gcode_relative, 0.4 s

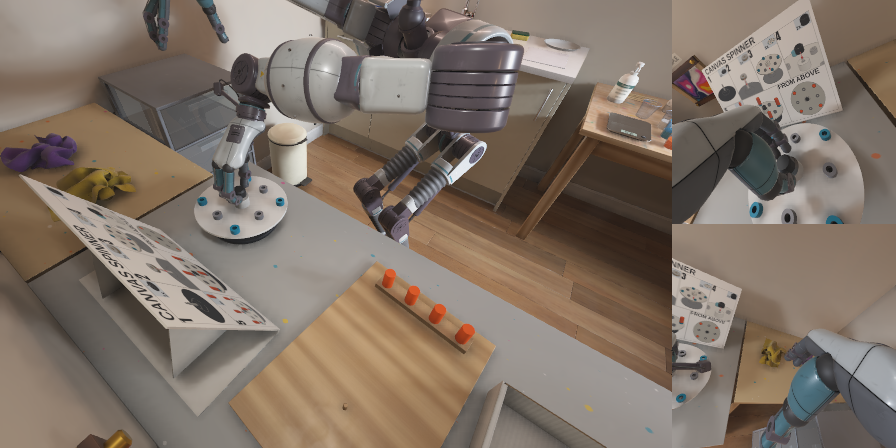R 747 -105 1160, 0 0 -100, 100 0 0, 119, tips 21 -14 152, 30 130 154, 6 130 155. L 762 169 907, 0 -2 -100, -70 -72 1, 35, tips 21 -30 153, 34 -86 155, 9 -86 154. Camera 861 782 1405, -37 -58 -72, -87 48 6

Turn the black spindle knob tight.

T1 G91 G1 X0.0 Y0.2 Z0.0
T2 G91 G1 X-0.1 Y0.4 Z0.5 A0.1 B-0.5 C21.9 S26.2
T2 M100 (thumb) -0.1 -3.8 0.0
T2 M100 (index) 0.0 4.3 0.0
T2 M100 (middle) 0.0 4.9 0.0
